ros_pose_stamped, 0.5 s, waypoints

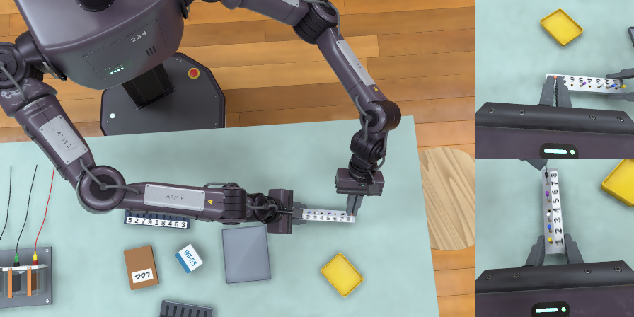R 620 199 20, 35 56 -75, 85 -53 0, 30. L 674 314 61, 59 -37 -72, -53 -85 0, 4. Base. Camera 585 13 1332, -14 8 -99, 48 87 1
right_pose: {position: {x: 0.6203, y: 0.1986, z: 0.0204}, orientation: {x: -0.818, y: -0.453, z: -0.311, w: 0.171}}
right_gripper: {position: 0.0298}
left_pose: {position: {x: 0.6743, y: 0.3137, z: 0.0614}, orientation: {x: 0.892, y: -0.256, z: 0.358, w: 0.105}}
left_gripper: {position: 0.0037}
base: {forward: 0.0000, left: 0.0000, turn_left: 0.000}

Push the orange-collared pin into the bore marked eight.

right_pose: {position: {x: 0.6201, y: 0.1985, z: 0.0205}, orientation: {x: -0.817, y: -0.452, z: -0.314, w: 0.172}}
right_gripper: {position: 0.0013}
left_pose: {position: {x: 0.6744, y: 0.3136, z: 0.0463}, orientation: {x: 0.894, y: -0.259, z: 0.352, w: 0.101}}
left_gripper: {position: 0.0004}
base: {forward: 0.0000, left: 0.0001, turn_left: 0.000}
